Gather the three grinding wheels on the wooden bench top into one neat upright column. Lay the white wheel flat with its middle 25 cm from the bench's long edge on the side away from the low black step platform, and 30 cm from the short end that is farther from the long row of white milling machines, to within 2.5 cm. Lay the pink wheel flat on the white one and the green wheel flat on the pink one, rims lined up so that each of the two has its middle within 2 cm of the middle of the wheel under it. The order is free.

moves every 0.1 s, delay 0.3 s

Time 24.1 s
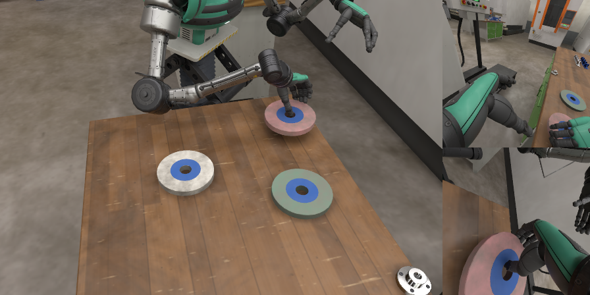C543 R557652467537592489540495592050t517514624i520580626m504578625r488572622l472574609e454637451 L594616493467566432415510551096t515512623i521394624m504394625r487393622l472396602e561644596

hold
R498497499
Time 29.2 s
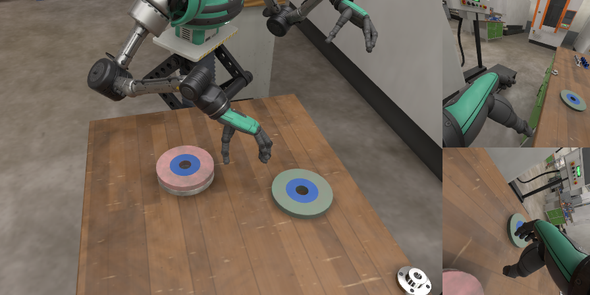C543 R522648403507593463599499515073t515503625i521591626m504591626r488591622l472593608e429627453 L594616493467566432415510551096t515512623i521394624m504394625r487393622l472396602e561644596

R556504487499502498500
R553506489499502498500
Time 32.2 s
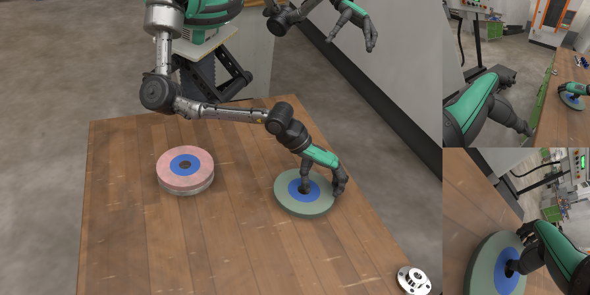C543 R563664392507592461599496510049t515518625i521582626m504582625r488575622l472577609e462631444 L594616493467566432415510551096t515512623i521394624m504394625r487393622l472396602e561644596

R500475500
R500472500
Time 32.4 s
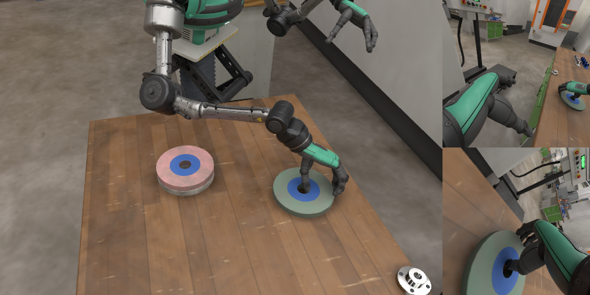C543 R563662392507592461599496510049t518517625i521582626m504581625r488575622l472576609e462631444 L594616493466566432415510551096t515512623i521394624m504394625r487393622l472396602e561644596

R500471500t498535489
R500473501
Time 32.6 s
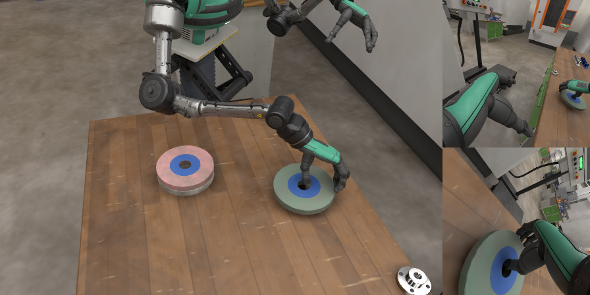C543 R563658392508592461599496510049t518517625i520582625m504581625r488575622l472576609e462630443 L594616493467566432415510551096t515512623i521394624m504394625r487393622l472396602e561644596

R500479501
R500488501t497535489i501478496
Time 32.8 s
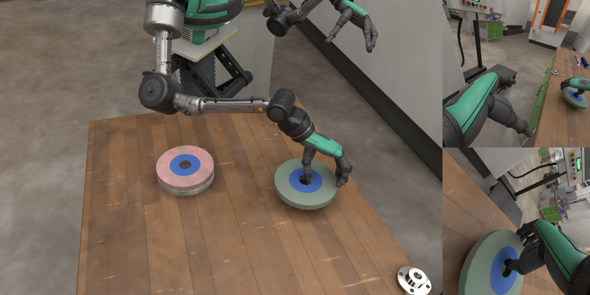C543 R563652392508592460599496510049t518517625i520582625m503581625r488575622l472576609e462628441 L594616493467566432415510551096t515512623i521394624m504394625r487393622l472396602e561644596

hold
hold
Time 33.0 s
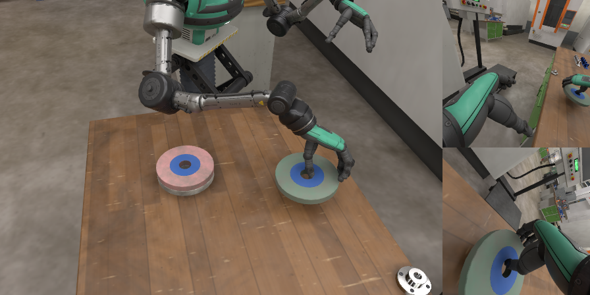C543 R563648392508592460599496510049t518517625i520582625m503581625r488575622l472576609e463627440 L594616493467566432415510551096t515512623i521394624m504394625r487393622l472396602e561644596

Rt497535489m501488497
R497497501
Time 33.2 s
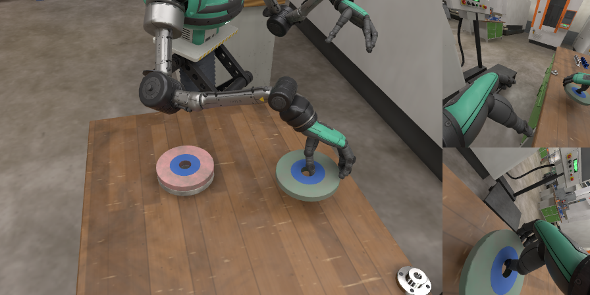C543 R563648392508592461599496510049t517517625i521582625m504581625r488575622l472576609e463627440 L594616493467566432415510551096t515512623i521394624m504394625r487393622l472396602e561644596

R488497503500500502500
R476496506
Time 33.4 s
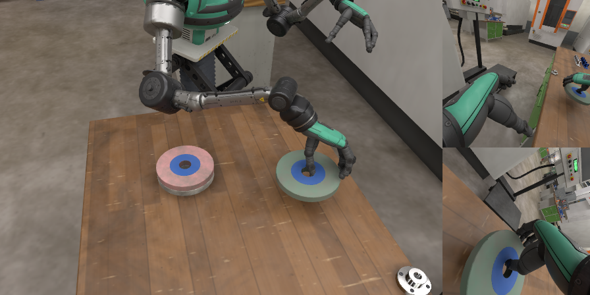C543 R563648392508592461599496510049t517517625i521582625m504581625r488575622l472576609e463627440 L594616493466566432415510551096t515512623i521394624m504394625r487393622l472396602e561644596

R463495510500499501500e464500504
R454495512500498501500
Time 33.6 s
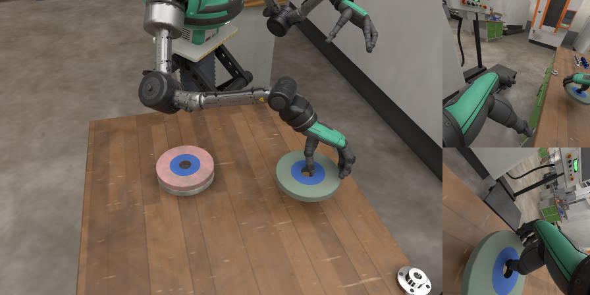C543 R562648392507592461599496510049t515518625i521582625m505582625r488575622l472576609e461627440 L594616493466566432415510551096t515512623i521394624m504394625r487393622l472396602e561644596

R447497513
R444497514500498502500
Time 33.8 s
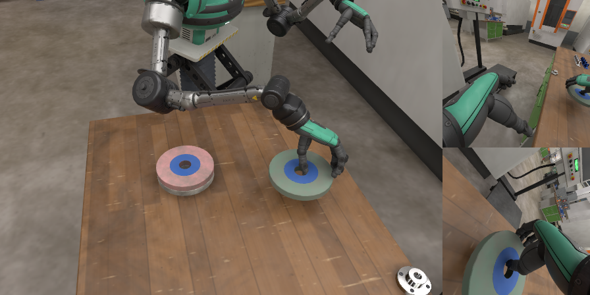C543 R555647394508592460599496510049t515518625i521582625m505582625r488575622l472576609e454627441 L594616493466566432415510552096t515512623i521394624m504394625r487393622l472396602e561644596

R442498515500498502500e450499525
R442497515499498502500e456505533
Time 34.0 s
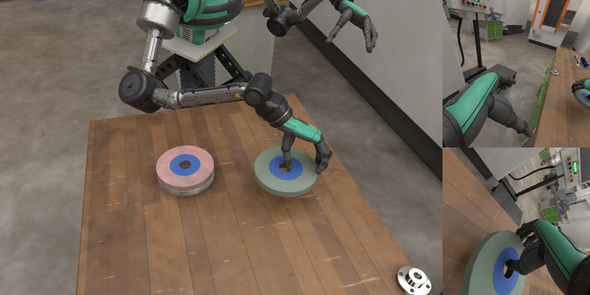C543 R545647396508591460599496512049t515518625i521581625m505582625r488575622l472576609e444626443 L594616493466566432415510552096t515512623i521394624m504394625r487393622l472396602e561644596

R441498515500498502500
R441498515500498503500
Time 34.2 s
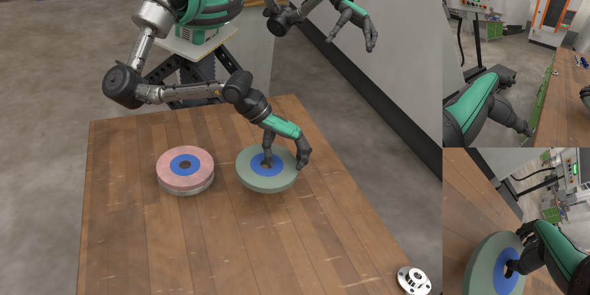C543 R534647399509591460599496513049t515518625i521581625m505582625r488575622l472576609e434626448 L594616493466566432415510552096t515512623i521394624m504394625r487393622l472396602e561644596

R442498515500498503500
R442498515
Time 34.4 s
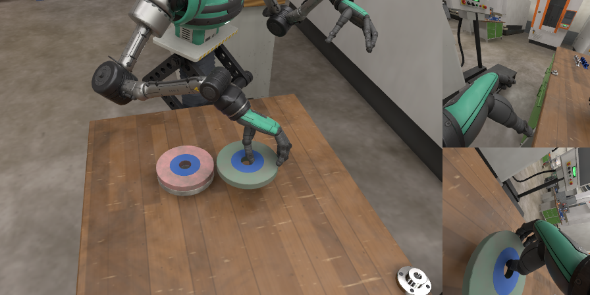C543 R522647402509591460599497515049t515518625i521581625m505582625r488575622l472576609e426628456 L594616493466566432415510552096t515512623i521394624m504394625r487393622l472396602e561644596

R444499514500498502500
R449502513500498502500
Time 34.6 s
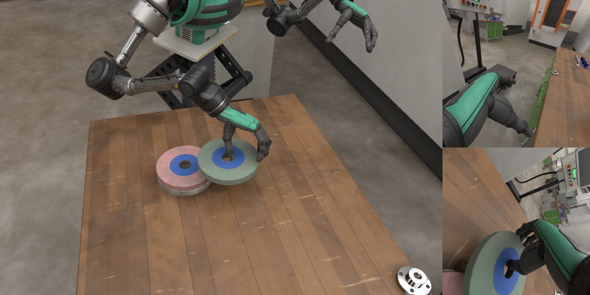C543 R511647405509591459599497516049t515517625i521581625m505582625r488575622l472576609e419629465 L594616493466566432415510552096t515512623i521394624m504394625r487393622l472396602e561644596

R463510510
R477518507500499502500
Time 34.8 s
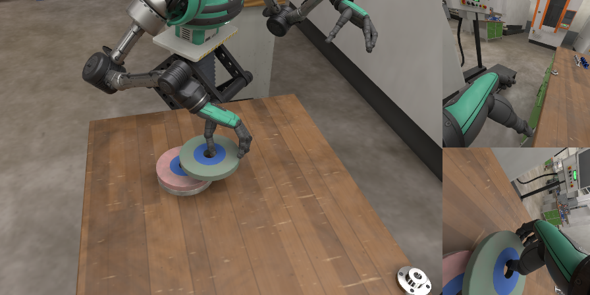C543 R499647408509591459598498517049t515517625i521581625m505582625r488575622l472576609e415630475 L594616493466566432415510552096t515512623i521394624m504394625r487393622l472396602e561644596

R490519503
R496514501
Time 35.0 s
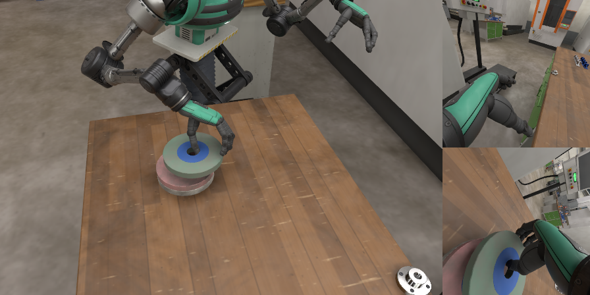C543 R491648410510591459598498519049t515517625i521581625m505582625r488575622l472576609e412630482 L594616493466566432415510552096t515512623i521394624m504394625r487393622l472396602e561644596

R499506501
hold
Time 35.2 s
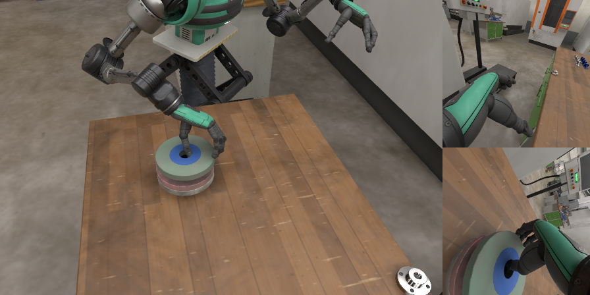C543 R489653411509591459598499519049t515517625i521581625m505582625r488575622l472576609e412631486 L594616493467566432415510551096t515512623i521394624m504394625r487393622l472396602e561644596

hold
hold
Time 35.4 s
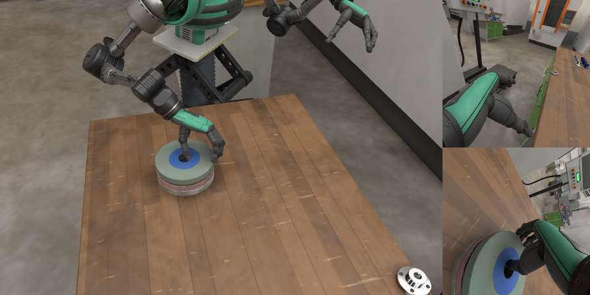C543 R489655411509591459598499519049t515517625i521581625m505582625r488575622l472576609e412631486 L594616493467566432415510551096t515512623i521394624m504394625r487393622l472396602e561644596

hold
R500501500500500500500t500518496i499489499m500493499
Rt501500500i500499500m500499500
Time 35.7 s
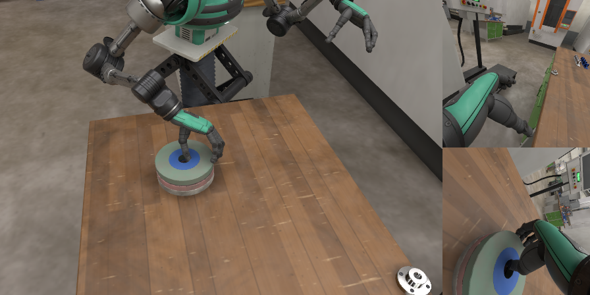C543 R489655411509591459598499519049t515517625i521581625m505582625r488575622l472576609e412631486 L594616493467566432415510551096t515512623i521394624m504394625r487393622l472396602e561644596

R500500501t500499500i500501500m500501500r500501500l500501500
Rt500499500i500502500m500502500r500502500l500502500
Rt500499500i500502500m500502500r500503500l500503500
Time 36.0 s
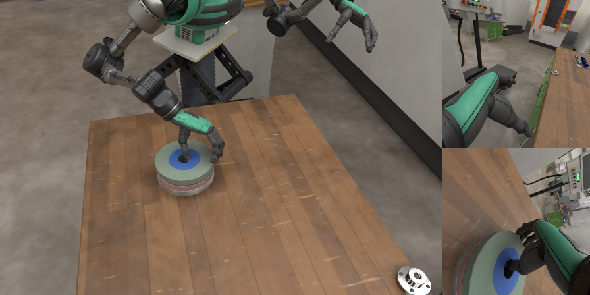C543 R489656411510591460598498519050t515517625i521581625m505582625r488575622l472576609e412631487 L594616493467566432415510551096t515512623i521394624m504394625r487393622l472396602e561644596

Rt500499500i500503500m500503500r500504500l500504500
R500500500t500490499i500508500m500508500r500511500l500511500
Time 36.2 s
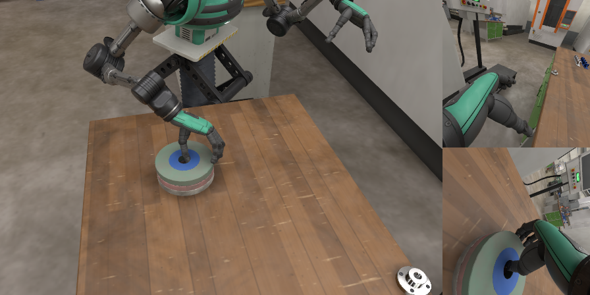C543 R489655411509591459598498519054t515514625i521583626m505583625r488575622l472577609e412631487 L594616493467566432415510551096t515512623i521394624m504394625r487393622l472396602e561644596

Rt500487499i500511500m500511500r500514500l501511500
Rt500490500i500507500m500507500
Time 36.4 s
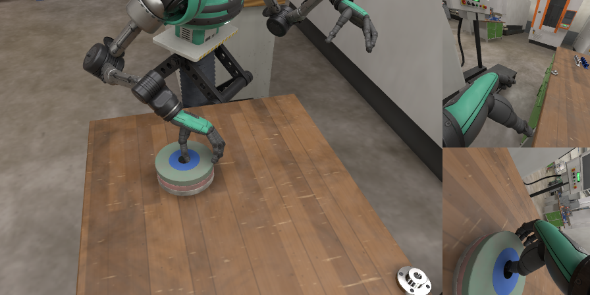C543 R489655411509591459598499519056t515514625i521584626m505585625r488578622l472579609e412631487 L594616493467566432415510551096t515512623i521394624m504394625r487393622l472396602e561644596

Rt500496500i500501500m500502500l500504499
R500496500i500497500m500498500
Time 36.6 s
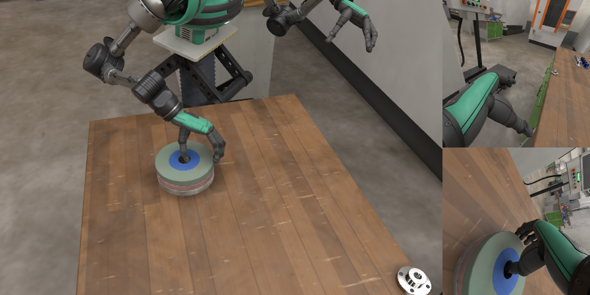C543 R489655411509591459598499519070t515506624i521591626m505591625r488586622l472589609e412631486 L594616493467566432415510551096t515512623i521394624m504394625r487393622l472396602e561644596

R500490500t500501500m500497500
R500482500
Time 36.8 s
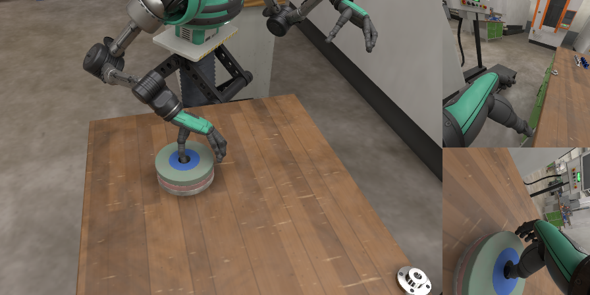C543 R489655411509591459598499519077t515502624i521594626m505594625r488591622l473590609e412631486 L594616493467566432415510551096t515512623i521394624m504394625r487393622l472396602e561644596

R500475500
R495467497
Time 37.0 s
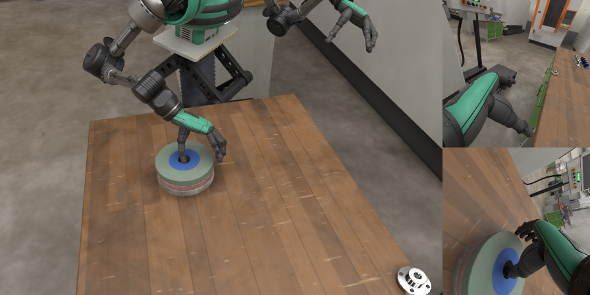C543 R489654411509591459598499519074t515502624i521591626m505592625r488591622l472592608e412631486 L594616493467566432415510551096t515512623i521394624m504394625r487393622l472396602e561644596

R487462493
R478461488
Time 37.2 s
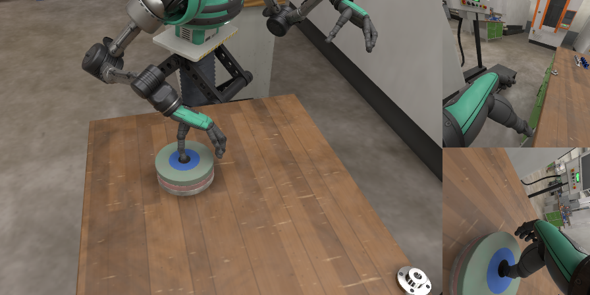C543 R489649411509591459598499519074t515503624i521591626m505591625r488591622l472593608e411630484 L594616493467566432415510551096t515512623i521394624m504394625r487393622l472396602e561644596

R471465485
R470471485
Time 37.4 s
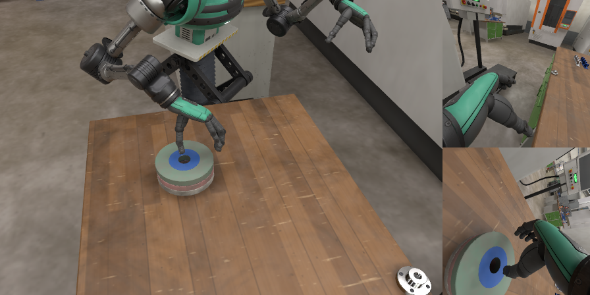C543 R486642410509591459598499519073t515503624i521591626m505591625r488591622l472593608e411629482 L594616493467566432415510551096t515512623i521394624m504394625r487393622l472396602e561644596

R473476487
R481484491
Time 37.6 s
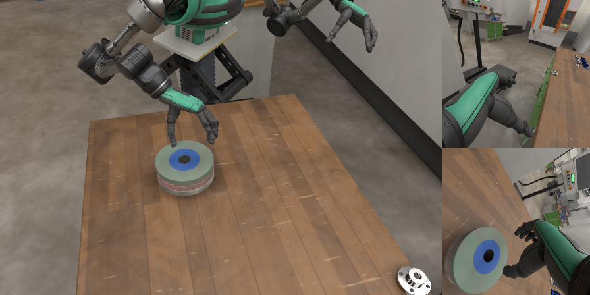C543 R481634407509591459598499519073t515503624i521591626m505591625r488591622l472593608e410627479 L594616493467565432415510551096t515512623i521394624m504394625r487393622l472396602e561644596

R491492495
hold
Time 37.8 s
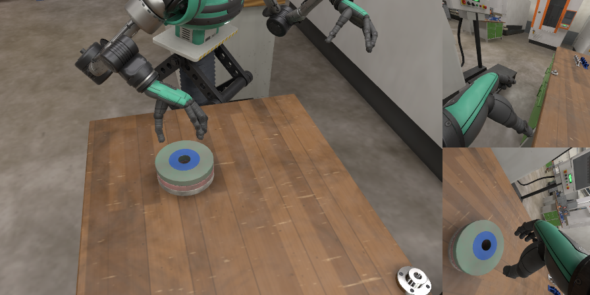C543 R475629404509591459598499519073t515503624i521591626m505591625r488591622l472593608e410626477 L594616493467566432415510551096t515512623i521394624m504394625r487393622l472396602e561644596

hold
hold
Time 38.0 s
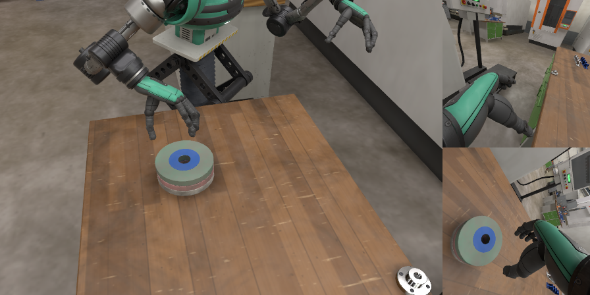C543 R473627403509591459598499519073t515503624i521591626m505591625r488591622l472593608e410625476 L594616493467566432415510551096t515512623i521394624m504394625r487393622l472396602e561644596

hold
hold
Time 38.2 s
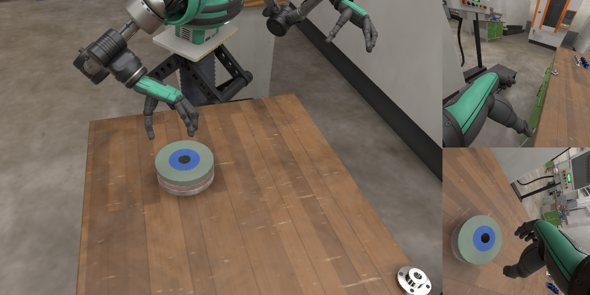C543 R473627403509591459598499519073t515503624i521591626m505591625r488591622l472593608e410625476 L594616493467566432415510551096t515512623i521394624m504394625r487393622l472396602e561644596

hold
hold
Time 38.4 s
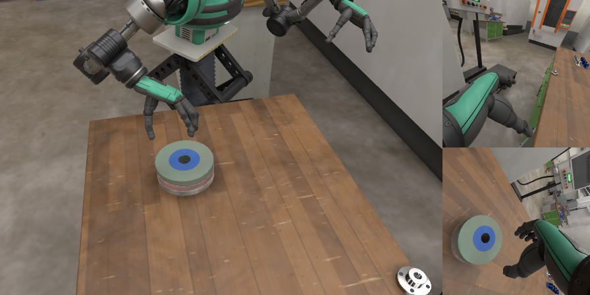C543 R473628403509591459598499519073t515503624i521591626m505591625r488591622l472593608e410625476 L594616493467566432415510551096t515512623i521394624m504394625r487393622l472396602e561644596

hold
hold
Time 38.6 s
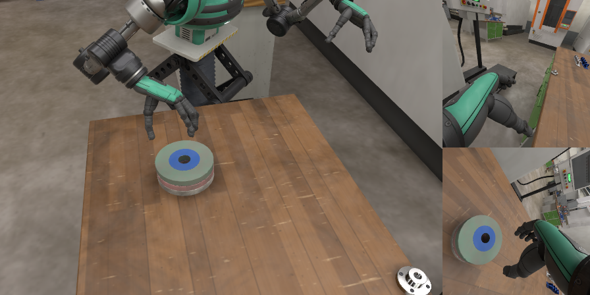C543 R473628403509591459598499519073t515503624i521591626m505591625r488591622l472593608e410625476 L594616493467566432415510551096t515512623i521394624m504394625r487393622l472396602e561644596

hold
hold
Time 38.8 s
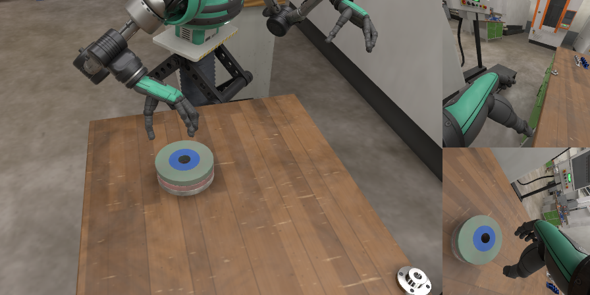C543 R473628403509591459598499519073t515503624i521591626m505591625r488591622l472593608e410625476 L594616493467566432415510551096t515512623i521394624m504394625r487393622l472396602e561644596

done
